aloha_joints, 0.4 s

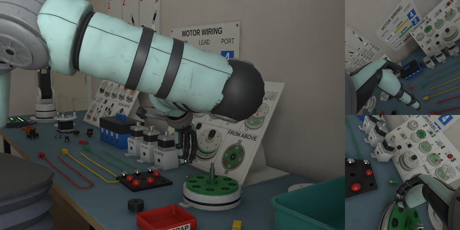R joints 57 57 -61 112 59 -79 87, 515 -162 82, 0 0 -100, 99 16 0, 12, tips 13 26 105, 20 51 106, 5 51 106. L joints 79 90 -43 118 113 -98 81, 479 292 365, -1 0 -100, -100 0 1, 81, tips 13 10 103, 18 -89 104, 3 -90 105. Torso joints 241. Base. Camera -202 -724 339, 76 64 -16, 64 -76 0
[1.382, 1.564, -0.756, 2.056, 1.972, -1.717, 1.406, 1.00, 0.013, 0.010, 0.103, 0.018, -0.089, 0.104, 0.003, -0.090, 0.105, 1.003, 0.987, -1.073, 1.960, 1.031, -1.377, 1.510, 0.15, 0.013, 0.026, 0.105, 0.020, 0.051, 0.106, 0.005, 0.051, 0.106, 0.241, 0.000, 0.000, 0.000]

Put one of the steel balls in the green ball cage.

[1.382, 1.563, -0.757, 2.055, 1.972, -1.718, 1.406, 1.00, 0.013, 0.010, 0.103, 0.018, -0.089, 0.104, 0.003, -0.090, 0.105, 0.927, 1.041, -1.063, 1.892, 0.973, -1.218, 1.386, 0.00, 0.013, 0.036, 0.102, 0.019, 0.048, 0.104, 0.005, 0.045, 0.104, 0.241, 0.000, 0.000, 0.000]
